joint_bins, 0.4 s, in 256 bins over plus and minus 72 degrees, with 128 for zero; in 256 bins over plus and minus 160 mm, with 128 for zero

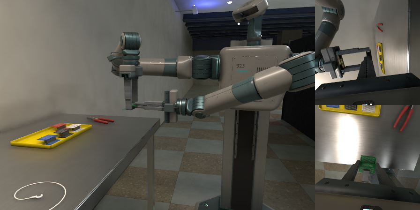R joints 80 89 -61 126 101 -105 -53, 384 -494 121, 0 0 -100, -100 -3 0, 59. L joints 90 -17 -114 97 -41 -36 -137, 383 -467 123, 4 -100 0, 0 0 -100, 0. Torso joints 613. Camera 1214 -126 274, -94 -29 -17, -29 96 0

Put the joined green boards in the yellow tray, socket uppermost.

128 128 128 128 128 128 128 99 128 128 128 128 128 128 128 39 128
